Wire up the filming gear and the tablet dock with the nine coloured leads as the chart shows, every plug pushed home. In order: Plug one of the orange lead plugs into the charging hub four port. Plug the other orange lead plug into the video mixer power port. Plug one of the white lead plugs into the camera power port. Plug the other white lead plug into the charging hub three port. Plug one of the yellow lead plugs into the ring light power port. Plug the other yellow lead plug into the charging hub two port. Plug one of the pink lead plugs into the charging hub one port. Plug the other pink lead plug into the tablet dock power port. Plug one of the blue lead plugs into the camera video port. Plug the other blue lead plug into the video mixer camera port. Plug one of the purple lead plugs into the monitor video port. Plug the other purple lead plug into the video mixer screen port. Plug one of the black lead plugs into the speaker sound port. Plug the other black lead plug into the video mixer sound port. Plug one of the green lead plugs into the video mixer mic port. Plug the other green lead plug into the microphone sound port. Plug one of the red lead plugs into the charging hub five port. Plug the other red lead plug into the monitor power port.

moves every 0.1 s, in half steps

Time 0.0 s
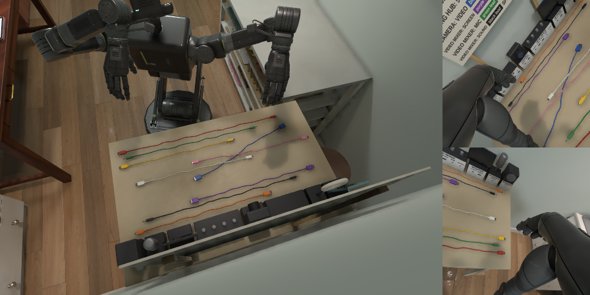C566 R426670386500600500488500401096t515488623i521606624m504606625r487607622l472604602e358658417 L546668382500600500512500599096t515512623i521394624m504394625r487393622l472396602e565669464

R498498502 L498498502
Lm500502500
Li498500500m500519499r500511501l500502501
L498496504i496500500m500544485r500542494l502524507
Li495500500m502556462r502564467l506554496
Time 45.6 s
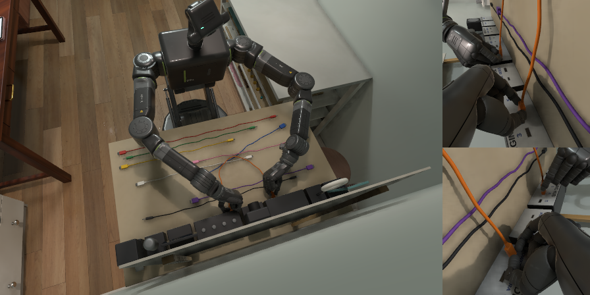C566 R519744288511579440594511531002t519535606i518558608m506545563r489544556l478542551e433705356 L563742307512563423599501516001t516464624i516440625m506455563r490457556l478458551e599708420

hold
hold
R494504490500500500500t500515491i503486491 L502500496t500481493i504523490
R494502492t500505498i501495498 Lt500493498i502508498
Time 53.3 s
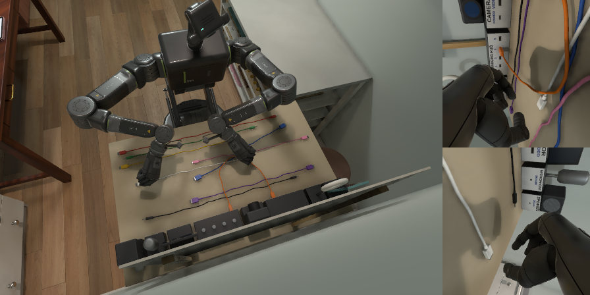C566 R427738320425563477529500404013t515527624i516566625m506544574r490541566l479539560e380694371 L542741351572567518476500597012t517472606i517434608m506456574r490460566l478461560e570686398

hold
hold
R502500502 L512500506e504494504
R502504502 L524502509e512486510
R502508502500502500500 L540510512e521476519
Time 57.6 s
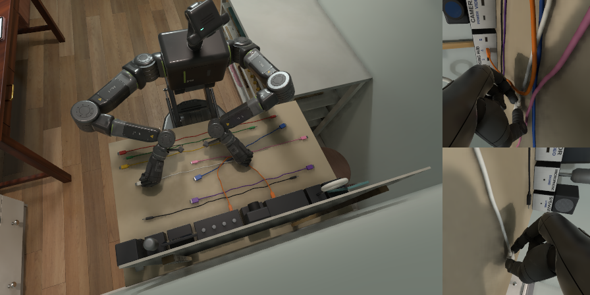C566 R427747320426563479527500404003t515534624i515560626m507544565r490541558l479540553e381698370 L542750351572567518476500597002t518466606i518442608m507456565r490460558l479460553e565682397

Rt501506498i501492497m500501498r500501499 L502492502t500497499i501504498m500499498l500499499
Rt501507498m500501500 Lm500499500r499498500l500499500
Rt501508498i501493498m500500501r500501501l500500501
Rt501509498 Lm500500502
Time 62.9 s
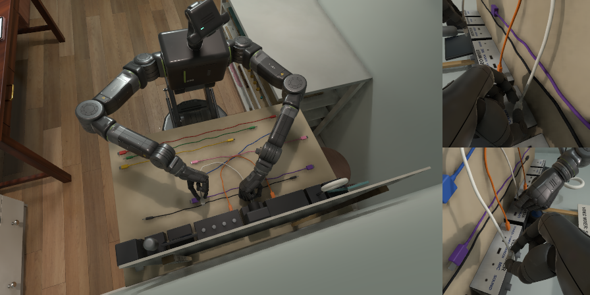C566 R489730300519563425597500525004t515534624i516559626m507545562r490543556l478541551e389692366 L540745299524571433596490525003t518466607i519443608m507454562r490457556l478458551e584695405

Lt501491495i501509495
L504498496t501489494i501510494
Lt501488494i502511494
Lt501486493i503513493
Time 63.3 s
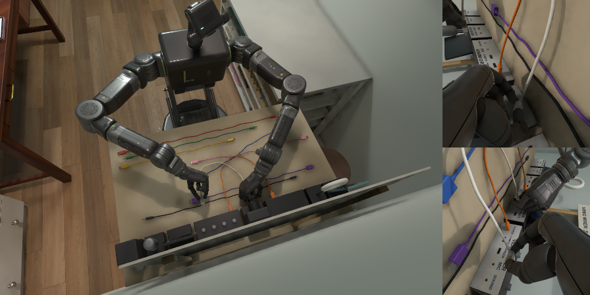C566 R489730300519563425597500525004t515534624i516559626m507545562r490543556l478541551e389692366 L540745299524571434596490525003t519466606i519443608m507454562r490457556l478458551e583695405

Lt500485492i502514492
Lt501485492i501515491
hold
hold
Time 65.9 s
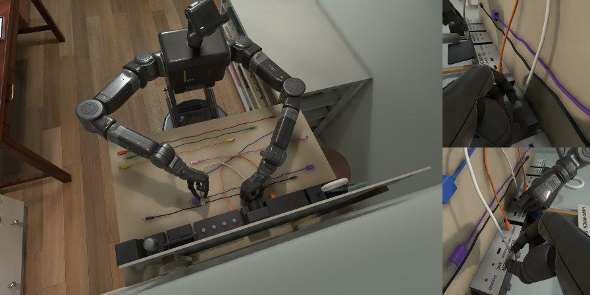C566 R489730301519563425597500525003t515534624i515560626m507545562r490543556l478541551e389692366 L541745298518571432598492517002t520466606i519443608m507454562r490457556l478458551e584700405

L508496490508494502500
L506496492506488502500
L504496492502484500500
L504498494496486498500
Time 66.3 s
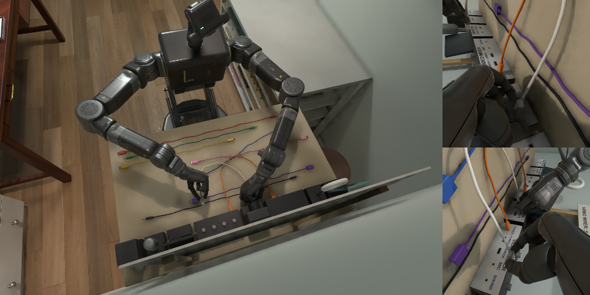C566 R489730300519563425597500525003t515534624i515560626m507545562r490543556l478541551e389692366 L541744297523574436597492525002t520466606i519443608m507454562r490457556l478458551e582698403

L506500494490490498500
L508500494488496498500
L508500494490502498500
L510498494496506500500
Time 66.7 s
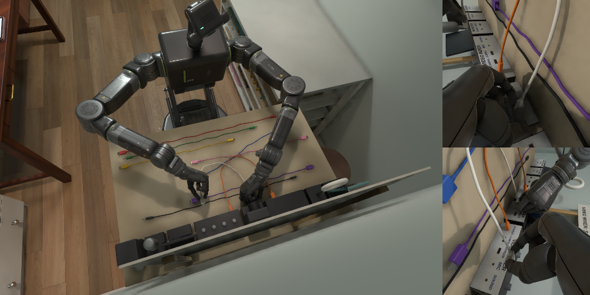C566 R489730300519563425597500525003t515534624i515560626m507545562r490543556l478541551e389692366 L541745297524569432596492526002t520466606i519443608m507454562r490457556l478458551e583697404

L510496494504506502500
hold
hold
hold
L508498494500500500500t499489495i501511494
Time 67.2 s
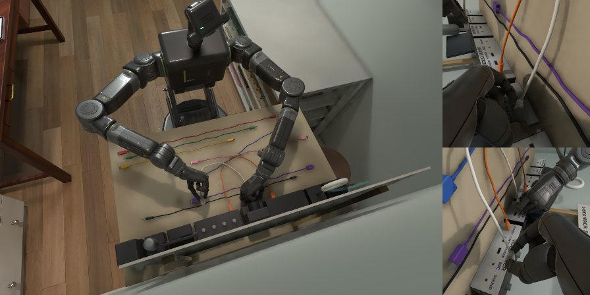C566 R489730300519563425597500525003t515534624i515560626m507545562r490543556l478541551e389692366 L541744297522571433597492524002t520466606i519443608m507454562r490457556l478458551e583698404

L506498496t500501500i500501500
L504500498i501499500
L502500502t500502500i501498500
L500500508t500503500i500497500
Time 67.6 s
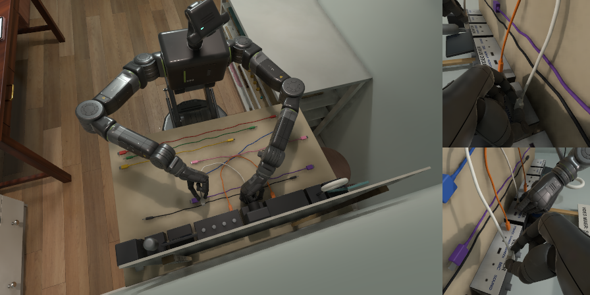C566 R489730300519563425597500525003t515534624i515560626m507545562r490543556l478541551e389692366 L541745296522571433597492524004t520467606i519442608m507454562r490457556l478458550e583699404

L498498512t500503500i500497500
L495494516
R502496504 L495490516t499500500i499497500m500501503r500501502l501501502
R512498504 L497484516m500501506r500501504l500501503
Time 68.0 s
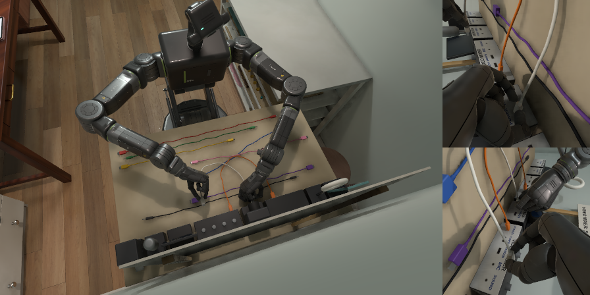C566 R489730300519563425597500525003t515534624i515560626m507545562r490543556l478541551e389692366 L540744299522571433597492524008t520470606i519438608m507455563r490457556l478458551e584697405

R528500507 L499478516t498499500r500502507l501502506
R552502512 L511470522m500500506l500501504
R573504515e557492476 L525464533498500500500m500500505r500500504
R593504520e575490473 L544462548496500502500m500501505r500500502l500500502e544482542
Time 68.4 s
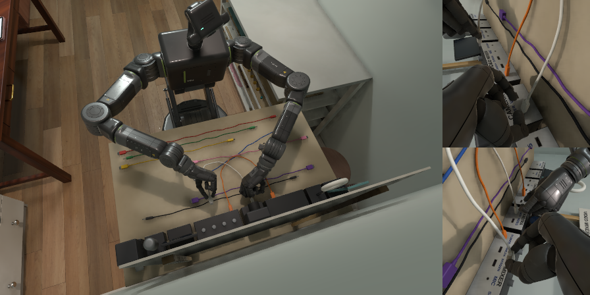C566 R499731302520563425597500525003t515534624i515560626m507545562r490543556l478541551e396691363 L542739303522571433597492524008t518469606i518437608m507456571r490459563l478460556e588694409

R605502524e587496471 L562466559r500500502e556488562
R611500530t502516495i502485495e593502476 L576468563496498502500i500501499e557496568
R611500530498500500500t502515495i502487496e597504480 L586472561496498502500r500500502l501500502e557506576
R607498530t503517494i503484495 L594482554496500502500r500501501e549516570
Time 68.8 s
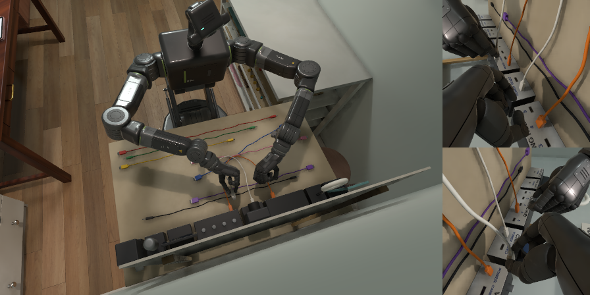C566 R522731307519563425597500525003t515534624i515560626m507545562r490543556l478541551e415690358 L558732315522569431597494525007t518469606i518437608m507457573r490459565l478460558e601692424

R607500530t503520493i503481493 L598488546496500502500r500501501
R605498530t503522492i504478492 L602492540496498502500l500501501
R601502528t502519493i503480493 L605494538496498502500
R595504524t503521492i504478491 L605494536e522522551
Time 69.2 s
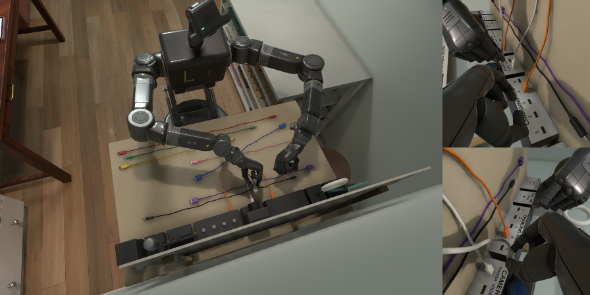C566 R544732313519563424597501525003t515535624i517560627m507545562r490543556l478541551e436692358 L580731324521567428597497526007t518469606i518437607m507457573r490460566l479461560e609698438

R587510520t503523490i503475489 L601494536496498502500m500500501e518516545
R579512515t504526489i505472488 L595492536e514514541
R572518513t504527488i504472487 L589492538496498500500e513514537
R558522508e565540521 L581486537496498500500e509510532
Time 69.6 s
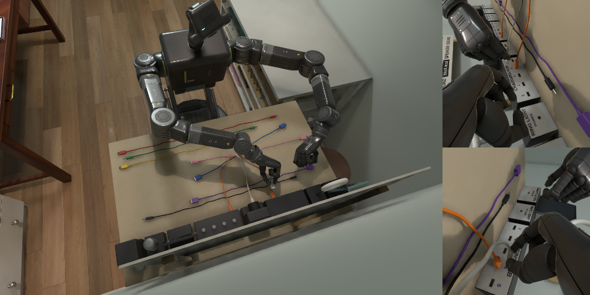C566 R563735316519563425597501525002t515535624i516560626m507545562r490543556l478541551e454695361 L601730332521565427596498527007t518469606i518437607m507457574r490460566l478461560e613701448

R542526502e549550518 L573486537496500502500e507508528
R522526495e533544513 L559488532
R510524490t504524490i504475489e520534509 L547490526498498500500
R502514490t503516494i503483494e512522506 L527492515
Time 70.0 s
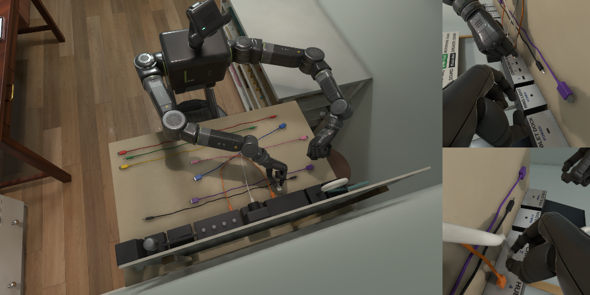C566 R569741315519563424597501525002t515535624i516560626m507545562r490543556l478541551e461704364 L614728338521563425596500527007t518469606i518437607m507457574r490460566l478461560e614702454

R500508494t503513496i501486495 L516494509
hold
R498498500
hold
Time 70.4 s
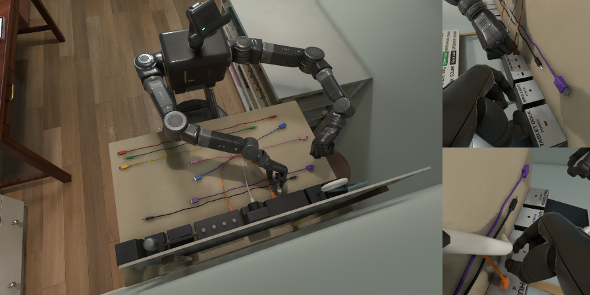C566 R570742314519562424597500525003t516534624i515560626m507545562r490543556l478541551e462705364 L617727339522563425596500528007t518469606i518437607m507457574r490460566l478461560e614702455

hold
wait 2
R496496502
R492496502 L494494502
hold
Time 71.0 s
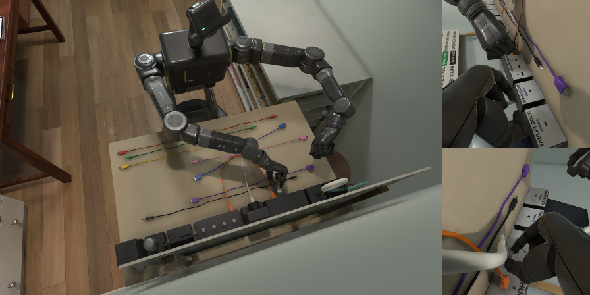C566 R569742314519562424597500525003t516534624i515560626m507545562r490543556l478541551e462705364 L616727339522563425596500528007t518469606i518437607m507457574r490460566l478461560e614702454

hold
hold
hold
R498496500498496500500
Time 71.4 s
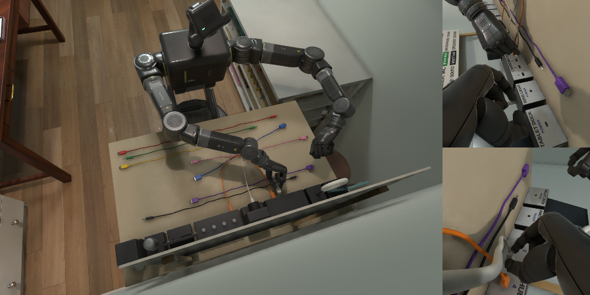C566 R569742314519562424597500525003t516534624i515560626m507545562r490543556l478541551e462705364 L616727339522563425596500528007t518469606i518437607m507457574r490460566l478461560e614702455

R498496498498492500500
R498496494500492498500
R498496492500492498500
R498496492
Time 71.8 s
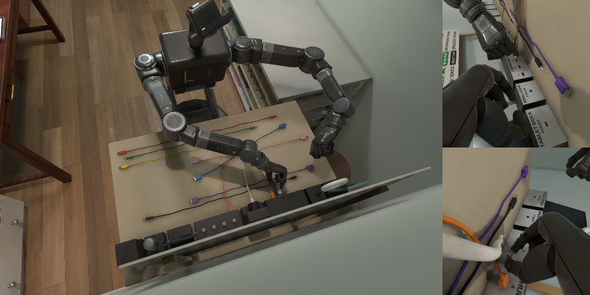C566 R570742313524562425595500530003t516534624i515560626m507545562r490543556l478541551e461706364 L616727339522563425596500528007t518469606i518437607m507457574r490460566l478461560e614702455

R498498492
R498498494500498500500
R496498494500498500500
R494498494t500516494i502485495
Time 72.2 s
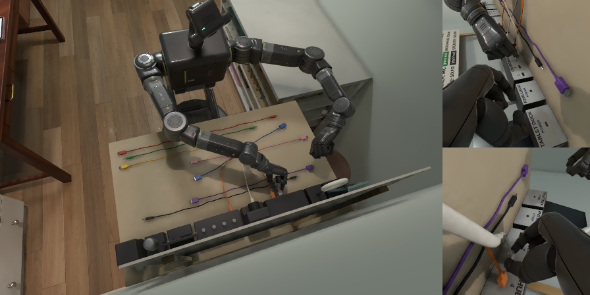C566 R570742311525562426595500532003t517534624i515560626m507545562r490543556l478541551e462706364 L616727339522563425596500528007t518469606i518437607m507457574r490460566l478461560e614702455

Rt500518493i503482494
Rt500521492i503480492
Rt500523491i504476490
R496498496t501524490i505473489
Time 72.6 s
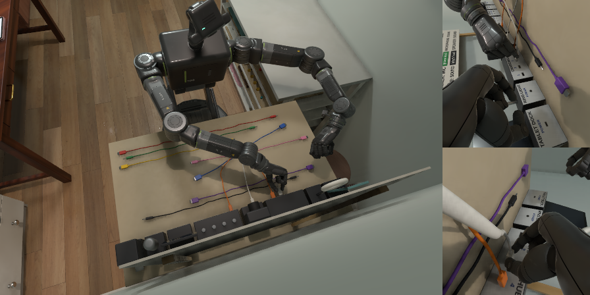C566 R570742311525562426595500532002t517535624i516560626m507545562r490543556l478541551e462706364 L616727339522563425596500528007t518469606i518437607m507457574r490460566l478461560e614702454

Rt502527488i505471487
hold
hold
Rt503526489
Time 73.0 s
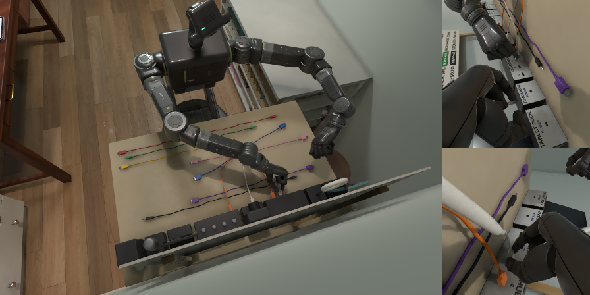C566 R570742311525562426595500532002t516536624i516560626m507545562r490543556l478541551e462706364 L616727339522563425596500528007t518469606i518437607m507457574r490460566l478461560e614702454

hold
hold
R494500494498500500500t503528488i506470486
R494500490496498498500t503529487i506469485
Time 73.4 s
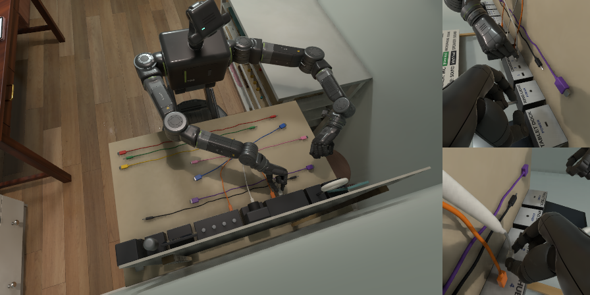C566 R570742311526562426594500533002t516536624i515560626m507545562r490543556l478541551e462706364 L616727339522563425596500528007t518469606i518437607m507457574r490460566l478461560e614702454

R493500484494496496500
R491502482494494494500t502529487
R491504482494496494500
R491502482494500496500
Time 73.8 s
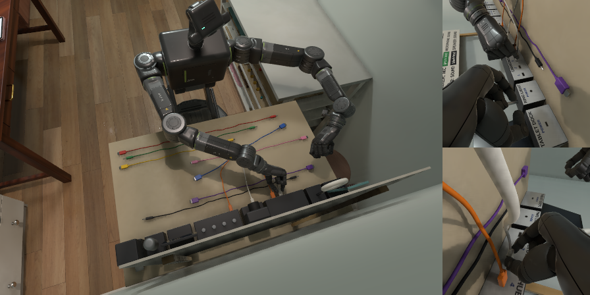C566 R570742310531558425593498537002t518536624i515560626m507545562r490543556l478541551e461709364 L616727340522563425596500528007t518469606i518437607m507457574r490460566l478461560e614702454

R491502480
R491502480494502500500t500528487
R489502478494498500500
R487502477498496500500t500527488i506468484
